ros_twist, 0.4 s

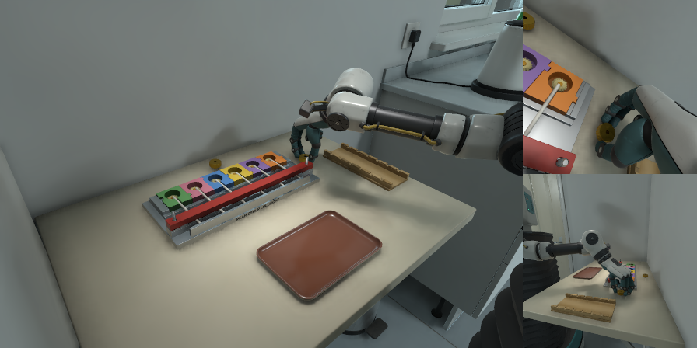R 498 -456 18, 0 0 -100, 81 -59 0, 27, tips 15 24 125, 24 65 125, 7 66 126, -10 40 66, -21 39 59. Base. Camera 339 281 425, 30 -80 -53, -93 -36 2

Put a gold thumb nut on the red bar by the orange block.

twist: {linear: {x: -0.001, y: -0.002, z: 0.028}, angular: {x: 0.00, y: 0.00, z: 0.00}}
gripper: {position: 0.009}
thumb: {thumb_x: 0.002, thumb_y: 0.028, thumb_z: -0.005}
index: {index_x: -0.002, index_y: -0.006, index_z: -0.003}
middle: {middle_x: -0.002, middle_y: -0.012, middle_z: -0.005}
ring: {ring_x: 0.000, ring_y: 0.000, ring_z: -0.008}
little: {little_x: -0.001, little_y: 0.002, little_z: -0.005}
cmd_vel: {linear: {x: 0.000, y: 0.000}, angular: {z: 0.000}}
